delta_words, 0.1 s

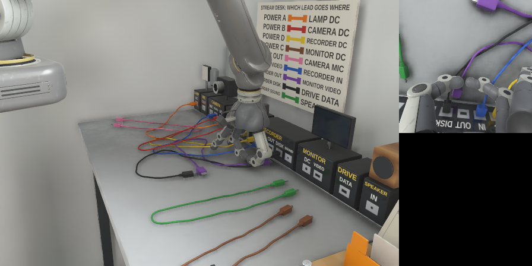R 132 395 871, 3 100 4, -53 -2 85, 3, tips 0 -16 156, 30 121 161, 0 10 158, -30 118 162. Base. Camera 1267, 0 34 94, 100 0 0

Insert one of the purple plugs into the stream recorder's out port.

R right 1 down 4 near 3 tipaway 0 open 4t500500502i500504496m500505502r500507495 B500500500
